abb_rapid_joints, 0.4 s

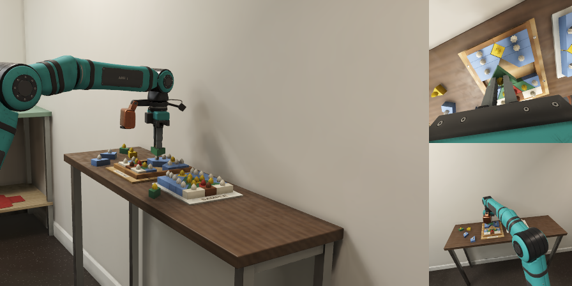R joints -32 21 74 0 85 -152, 747 436 94, -1 0 -100, 7 -100 -1, 14. Camera 312 -1240 437, 35 92 -19, 93 -36 3
MoveAbsJ [-32.4,21.4,73.7,0.4,84.7,-151.6], vmax, fine, tool0;
g_MoveTo 13.8;

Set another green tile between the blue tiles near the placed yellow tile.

MoveAbsJ [-31.5,21.0,74.5,0.0,84.1,-162.2], vmax, fine, tool0;
g_MoveTo 6.9;
